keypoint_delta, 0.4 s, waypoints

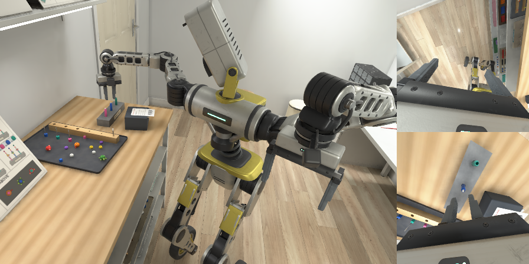R -392 619 1296, 0 100 0, 86 0 52, 27. L 231 368 418, 0 100 0, -81 0 58, 110. Base. Camera 742, 5 52 85, 99 -10 0

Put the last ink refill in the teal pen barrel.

R544508359500499500502499498 L500500500 B500500500
